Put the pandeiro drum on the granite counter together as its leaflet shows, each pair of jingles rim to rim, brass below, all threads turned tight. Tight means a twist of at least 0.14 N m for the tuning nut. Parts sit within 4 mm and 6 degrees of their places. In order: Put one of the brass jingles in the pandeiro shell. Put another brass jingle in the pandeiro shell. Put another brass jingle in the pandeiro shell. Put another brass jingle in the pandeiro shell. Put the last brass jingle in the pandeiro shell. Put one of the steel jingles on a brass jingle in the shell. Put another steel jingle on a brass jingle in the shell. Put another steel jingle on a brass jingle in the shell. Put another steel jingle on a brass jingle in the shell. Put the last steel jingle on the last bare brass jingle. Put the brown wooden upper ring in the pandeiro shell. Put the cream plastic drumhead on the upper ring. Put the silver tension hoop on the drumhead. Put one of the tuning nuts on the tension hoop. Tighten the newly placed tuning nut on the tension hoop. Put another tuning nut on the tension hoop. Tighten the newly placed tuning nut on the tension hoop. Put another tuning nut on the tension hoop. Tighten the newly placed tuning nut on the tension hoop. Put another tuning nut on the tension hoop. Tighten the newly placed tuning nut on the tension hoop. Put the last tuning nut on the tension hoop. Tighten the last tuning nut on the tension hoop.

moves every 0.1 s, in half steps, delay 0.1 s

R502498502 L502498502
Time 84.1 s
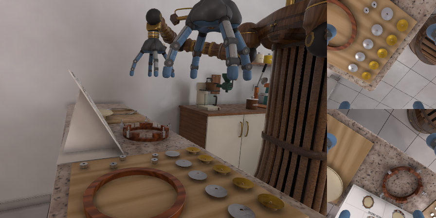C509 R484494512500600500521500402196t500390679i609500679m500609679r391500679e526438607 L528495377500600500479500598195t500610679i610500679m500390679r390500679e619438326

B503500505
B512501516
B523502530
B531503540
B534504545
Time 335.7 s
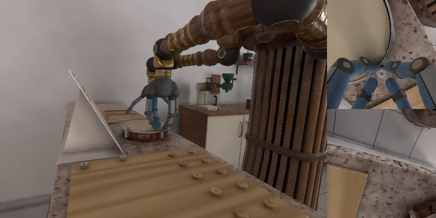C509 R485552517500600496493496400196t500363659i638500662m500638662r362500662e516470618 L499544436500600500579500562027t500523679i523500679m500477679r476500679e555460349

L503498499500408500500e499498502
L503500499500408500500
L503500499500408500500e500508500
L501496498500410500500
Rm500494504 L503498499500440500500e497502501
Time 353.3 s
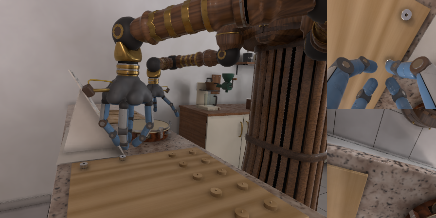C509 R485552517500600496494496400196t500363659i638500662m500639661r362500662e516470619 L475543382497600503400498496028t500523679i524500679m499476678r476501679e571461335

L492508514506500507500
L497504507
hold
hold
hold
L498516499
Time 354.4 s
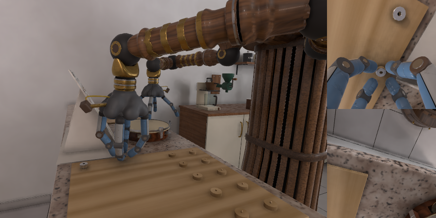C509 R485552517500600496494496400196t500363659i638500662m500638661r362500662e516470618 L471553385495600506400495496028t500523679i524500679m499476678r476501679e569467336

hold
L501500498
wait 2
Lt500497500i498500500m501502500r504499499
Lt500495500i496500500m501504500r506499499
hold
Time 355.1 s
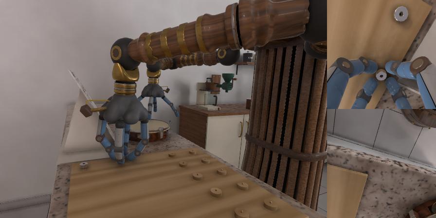C509 R485552517500600496494496400196t500363659i638500662m500638661r362500662e516470618 L471555385494600506400495496027t500523679i523500679m500476678r477500679e569469337

Lt500495500i495501500m500504500r505500500
Lt500495500i495501500m500504500r504500500
Lt500495500i495500500m500504500r504500500
Lt500500499i494500500m499500500r500501500
Lt500497498i495500497m500504497r505500497
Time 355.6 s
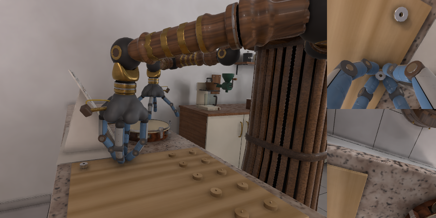C509 R485552517500600496494496400196t500363659i638500662m500638661r362500662e516470618 L471555385494600506400494496016t500516680i519500680m500481679r483500679e569469337

Rm500494504 Lt500494496i491501494m500509495r509500495
Lr510500495
Lt500494497
hold
hold
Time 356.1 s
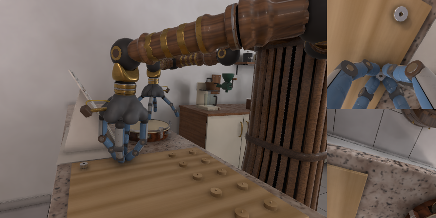C509 R485552517500600496494496400196t500363659i638500662m500638661r362500662e516470619 L471555385494600506400495496014t500516678i517500678m500482678r484500679e569469337

L503496499r509499495
L503494499
L505494493
L509496489
L513498486
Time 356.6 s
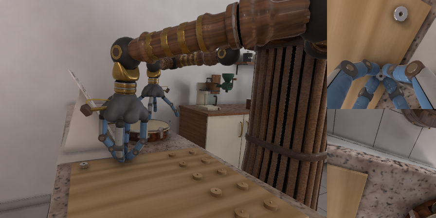C509 R485552517500600496494496400196t500363659i638500662m500638662r362500662e516470619 L471555385494600506400494496014t500515678i517500678m500482678r484500679e569469336

L516500483
L515500485
L513500486
L508502491
L504504495
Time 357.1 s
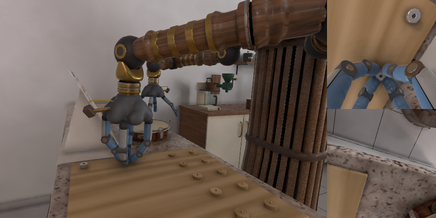C509 R485552517500600496493496400196t500363659i638500662m500638662r362500662e516470618 L475555381494600506400494496014t500515678i517500678m500482678r484500679e573469333

hold
hold
Lt500496498i494500497m500506497r507500496
Lt500499499i498500499m500502499r502500499
Lt500501500i501500500m500499500r499500500
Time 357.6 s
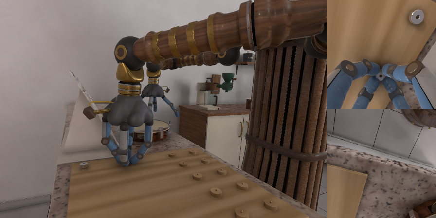C509 R485552517500600496494496400196t500363659i638500662m500638662r362500662e516470618 L475555380494600506400494496014t500516678i517500678m500482678r484500679e573470333

Lt500501500i501500500m500499500r499500500
Lt500502500i502500500m500498500r498500500
Rm500495504 Lt500502500i503500500m500497500r498500500
Lt500506500i506500500m500495500r495500500
Lm500495500
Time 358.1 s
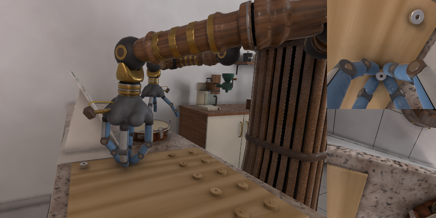C509 R485552517500600496494496400196t500363659i638500662m500638661r362500662e516470618 L475555380494600506400495496020t500518679i520500678m500479678r481500679e573470333

Rm500494504
hold
L503498499
L503494499i502501501m500499501
L503486497i501501501
L503478497i500500501m500501501
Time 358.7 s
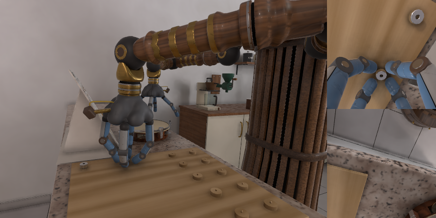C509 R485552517500600496494496400196t500363659i638500662m500638661r362500662e516470618 L475555380494600506400495496029t500523679i524500678m500475678r477500679e573469333

L503476497i499500500m500502500e497486501
L503484499e494490504
Le494498504
L502498501501500498500
L502496501499500497500
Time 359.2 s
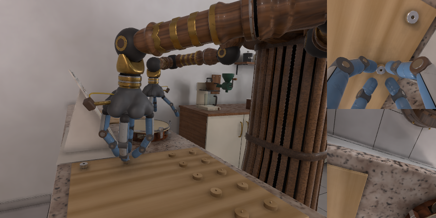C509 R485552517500600496494496400196t500363659i638500662m500638661r362500662e516469618 L475551380494600506400494496028t500523679i524500679m500476679r477500679e574466333

L502492501
L503494499498496499500
L503492499499474497500
L503492499500450496500
L501492498500442496500e491492507
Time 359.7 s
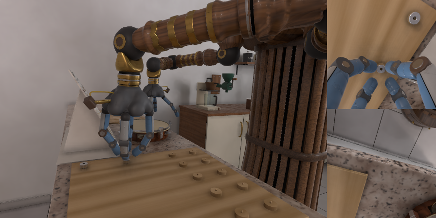C509 R485552517500600496494496400196t500363659i638500662m500638661r362500662e516470618 L475549380496600505401496488028t500523679i524500679m500476679r477500679e573465334

L500492500500440496500e484488511
L502492501500440496500e484492511
L502494501500440496500e491494507
L502494501499440497500
L502492501497440497500
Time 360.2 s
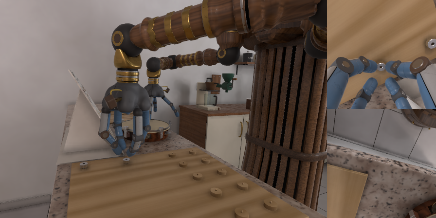C509 R485552517500600496494496400196t500363659i638500662m500638661r362500662e516469618 L475547380498600503424500435028t500523679i524500679m500476679r477500679e571463335

Rm501494504 L502490501497440497500
L502492501499440497500e487492510
L503494499499440497500e493492506
L503496499498440499500
L502498501500440500500e493498506
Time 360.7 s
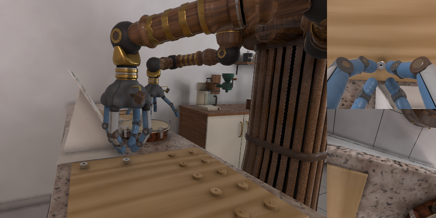C509 R485552517500600496493496400196t500363659i638500662m500638661r362500662e516469618 L475546380500600500473500404028t500523679i524500679m500476679r477500679e569461336

Rm500494504 L503498499500444500500
L503496499500466500500
hold
hold
L503500499500500500500
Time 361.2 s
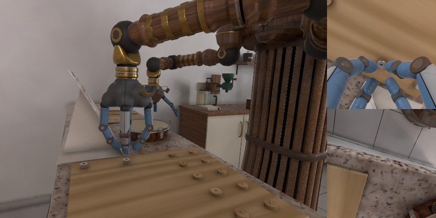C509 R485552517500600496493496400196t500363659i638500662m500638662r362500662e516470618 L475545380499600500512500401028t500523679i524500679m500476679r477500679e569460336

hold
Rm500495504
L503500499
L503512499
L503528499
L503534499
Rm499493505 L503532499e491516507
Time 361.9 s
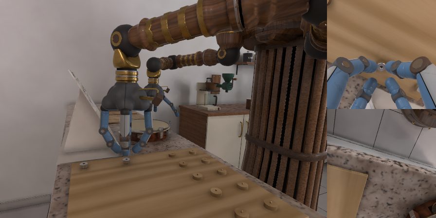C509 R485552517500600496493496400196t500363659i638500662m500639661r362500662e516470618 L475549380500600500512500401028t500523679i524500679m500476679r477500679e569462336

L503526499
L503518499
L503508499
L503502499
hold
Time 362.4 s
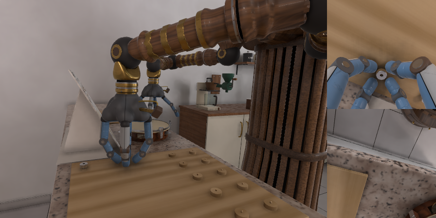C509 R485552517500600496494496400196t500363659i638500662m500639661r362500662e516470618 L475555380500600500512500401028t500523679i524500679m500476679r477500679e568465337

hold
Rm500493505 Lt500498500i497500500m500503500r503500500
Lt500495500i495500500m500505500r505500500
Rm500492505 Li495500500m500505500r505500500
Lt500495500i495500500m500506500r506500500
Lt500495500i495500500m500506500r506500500
Lt500495500i495500500m500506500r506500500
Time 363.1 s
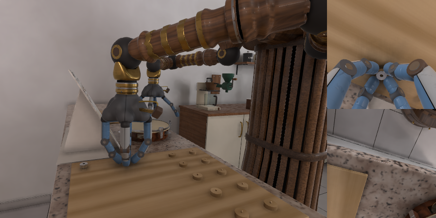C509 R485552517500600496494496400196t500363659i638500662m500638661r362500662e516470618 L475555380500600500512500401018t500518679i519500679m500481679r481500679e569465337

Rm501493504 Lt500499499i498500499m500503498r503500498
Lt500496497i493500496m500508495r508500495
L503498499t500494496i490500494m500511493r511500493
L503490499
L502478501500498500500m500509495r510500495
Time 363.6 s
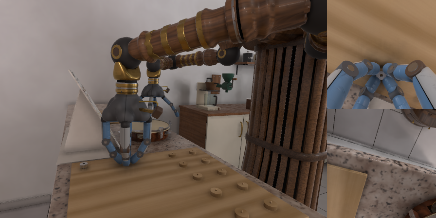C509 R485552517500600496494496400196t500363659i638500662m500637662r362500662e516470618 L475555380500600500512500401014t500517679i517500679m500483679r484500679e569465337

L503464503500484500500i491500495
Rm500495504 L506456511500466500500e499476502
Rm500495503 L515456531500452500500e493472506
Rm500495503 L522462551501442498500e492476508
L527470564501438498500e486482511
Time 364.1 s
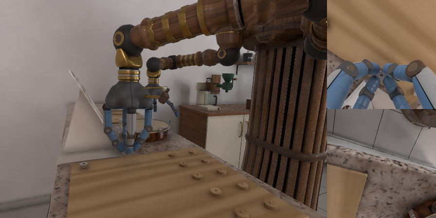C509 R485552517500600496493496400196t500363659i638500662m500638662r362500662e516470619 L477546384499600500535500406014t500517679i517500679m500483679r484500679e569460336

L527476568500436500500e483486514
L528480571500436500500e485488513
Rm500495503 L528482571503436499500e482492516
L529484569503436499500e482492516
L531488570501438498500e478488521
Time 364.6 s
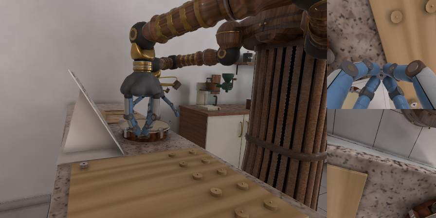C509 R485552517500600496493496400196t500363659i638500662m500638662r362500662e516470619 L484539403499600500583500444014t500517679i517500679m500483679r484500679e566454340

Rm500496503 L530490572501438498500e474490526
L530492572500436500500e477492523
L530494572502436501500e473496527
L528494571503436499500e472496529
L528496571503436499500e470492533
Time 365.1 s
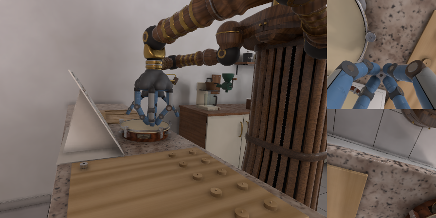C509 R485552517500600496493496400196t500363659i638500662m500639661r362500662e516470618 L491537423499600499600501503014t500517679i517500679m500483679r484500679e559451346

L531498570500438500500
L531496570500438500500
L530496572502436501500
Rm500494504 L530496572502436501500e469494541
L530496572501438498500e467492547
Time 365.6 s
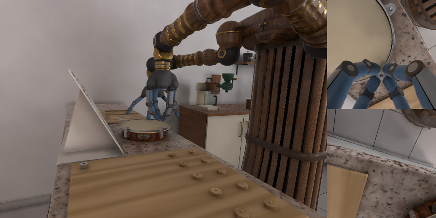C509 R485552517500600496493496400196t500363659i638500662m500639661r362500662e516470618 L499536444499600500580501560014t500517679i517500679m500483679r484500679e551448355

L529496569501438498500e469494546
L528498567502436501500e473494543
L524496556502436501500e477496538
L520496544500438500500e480494535
L515498531500448500500t500493496i492501495m501508496r510499494
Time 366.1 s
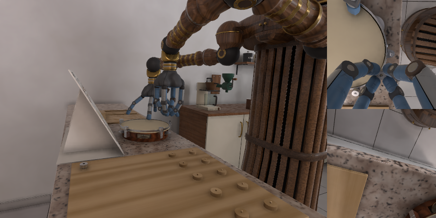C509 R485552517500600496494496400196t500363659i638500662m500638661r362500662e516469618 L506536463500600500530500595014t500517679i517500679m500483679r484500679e543445367

L509498519502462501500
L506498507502480501500
L504498500
L503498499
hold
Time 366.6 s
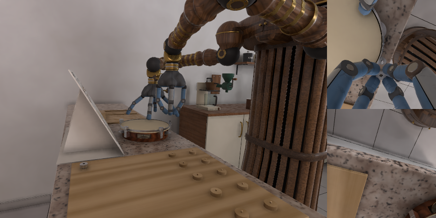C509 R485552517500600496493496400196t500363659i638500662m500638661r362500662e516470618 L508536468500600500501500600014t500516678i518500678m501483679r484500679e542445371

L502500501
L503508503500496500500
L504516506500492500500m499509496r509500496
L503522503
L502524501
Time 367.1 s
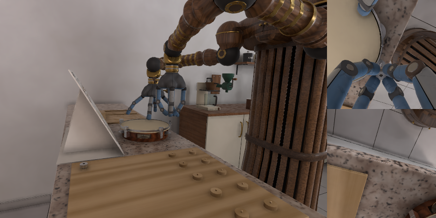C509 R485552517500600496493496400196t500363659i638500662m500638661r362500662e516470618 L508538469500600500497500600014t500516678i517500678m500483679r484500679e541446372

Rm499494504 L503518499
L503510499e498500506
L503508499e498498506
L503508499e497510501
Rm500494504 L503510499e497512501
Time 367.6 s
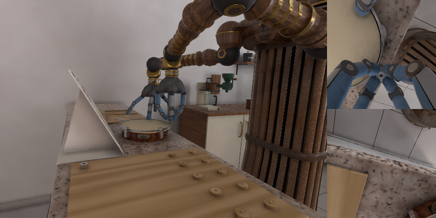C509 R485552517500600496494496400196t500363659i638500662m500638661r362500662e516470618 L508543469500600500497500600014t500516678i517500678m500483679r484500679e540448373

L503512499
L500510500
L500506500
Li492500497m500510495r510500495
hold
hold
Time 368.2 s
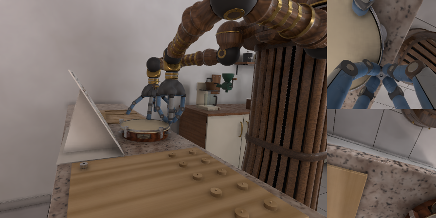C509 R485552517500600496494496400196t500363659i638500662m500638661r362500662e516469618 L508545469500600500497500600014t500516678i517500678m500483679r483500680e540450373

L502500501502540501500
Rm501494504 L502500501502580501500e499506502
L501500498500592500500
L502500501500592500500e498510499
L502500501500592500500
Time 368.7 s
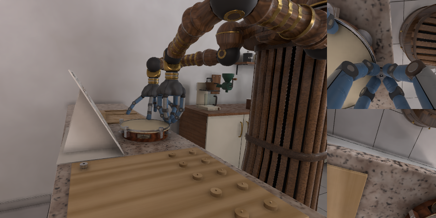C509 R485552517500600496493496400196t500363659i638500662m500638662r362500662e516470618 L508545469500600500551500586014t500516678i517500679m498483679r483501680e540450373

L501500498500594500500e499504502
L500500500502594501500t500494497i493501496m503509495r511498494
L502498501502592501500e499506502
L503500499500592500500
L502500501500594500500e498510499
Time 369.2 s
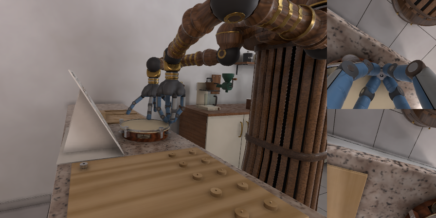C509 R485552517500600496493496400196t500363659i638500662m500638662r362500662e516470618 L508545469500600500599500514014t500517679i517500678m499483679r483501679e540452372

Rm500495504 L500498500500594500500
L500500500500592500500i493502497r511493494e498502504
L502500501500592500500
Rm500494504 L502500501500594500500e498504504
L502500501502594501500
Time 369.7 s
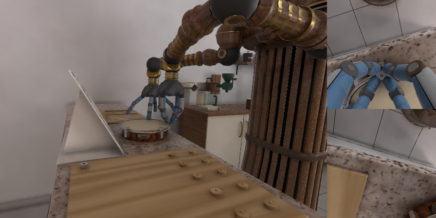C509 R485552517500600496493496400196t500363659i638500662m500639661r362500662e516470618 L508545469500600500573500432014t500517679i517501679m500483679r484501679e540453372

L502498501502592501500e499504502
Rm500494504 L502498501500592500500i492500496r510498495
L502500501500594500500e497506503
L503498499500594500500r509500495
L504500500499592502500e498502504
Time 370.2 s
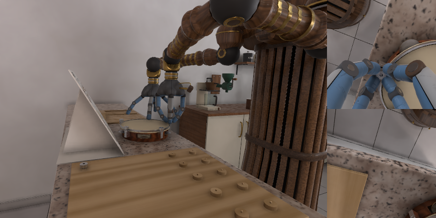C509 R485552517500600496493496400196t500363659i638500662m500638661r362500662e516469618 L508545469500600500492500400014t500517679i518501679m501483679r484499679e540454372

L503498499501590503500
L503498499500592500500e499504502
L503500499500592500500
L503498499500592500500e499502502
L503498499500592500500i491499496
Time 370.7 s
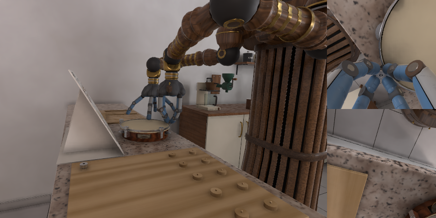C509 R485552517500600496493496400196t500363659i638500662m500638661r362500662e516470618 L508545469500600500417500444014t500517679i518501679m501483679r484499679e540455372

L503498499500590500500e499504502
L503498499502590501500
L503498499502592501500e499502502
L501498498500592500500i491504495r509500496
L501500498499592502500i492508495e498502504
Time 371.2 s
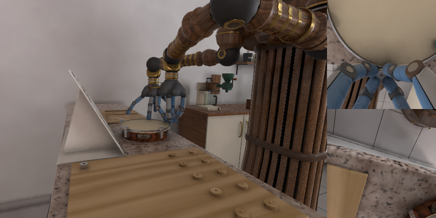C509 R485552517500600496493496400196t500363659i638500662m500638662r362500662e516470618 L508545469500600500404500529014t500517679i517496679m500483679r484500679e540455372

L503500499502592501500
L503498499502592501500e499502502
L501498498500584500500
L501500498500552500500
Li492501497r510500495
